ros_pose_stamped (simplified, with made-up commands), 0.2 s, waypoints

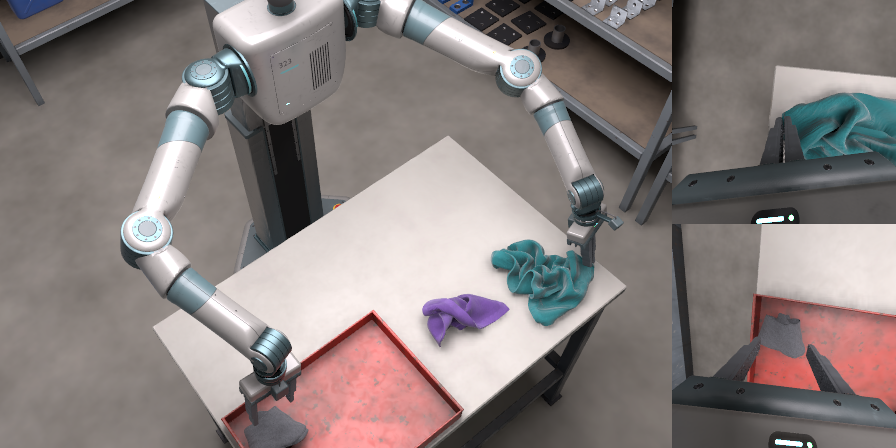R 668 -529 137, 0 -14 -99, 0 99 -14, 85. L 826 385 21, 27 6 -96, 24 -97 0, 4. Base. Camera 1274 -698 1690, -48 31 -82, 61 79 -6
right_pose: {position: {x: 0.6684, y: -0.5287, z: 0.1368}, orientation: {x: -0.002, y: -0.998, z: 0.069, w: 0.001}}
right_gripper: {position: 0.0854}
left_pose: {position: {x: 0.8256, y: 0.3854, z: 0.0210}, orientation: {x: -0.983, y: -0.122, z: -0.139, w: 0.016}}
left_gripper: {position: 0.0037}
base: {forward: 0.0000, left: 0.0000, turn_left: 0.000}

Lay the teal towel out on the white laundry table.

right_pose: {position: {x: 0.6687, y: -0.5284, z: 0.1372}, orientation: {x: -0.002, y: -0.998, z: 0.069, w: 0.000}}
left_pose: {position: {x: 0.8170, y: 0.3773, z: 0.0650}, orientation: {x: -0.983, y: -0.120, z: -0.138, w: 0.016}}
left_gripper: {position: 0.0000}
base: {forward: 0.0001, left: -0.0001, turn_left: 0.000}
